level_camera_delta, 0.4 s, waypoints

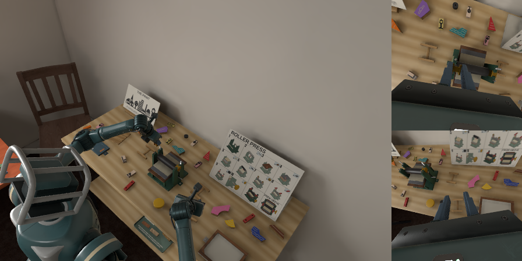R 45 1026 647, 24 72 65, 94 0 -34, 32. L -148 1086 1030, 28 91 31, 76 -2 -65, 20. Base. Camera 1298, 3 69 72, 100 -5 0

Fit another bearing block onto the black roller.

R500500500500500500500 L501517502500500500480 B500500500
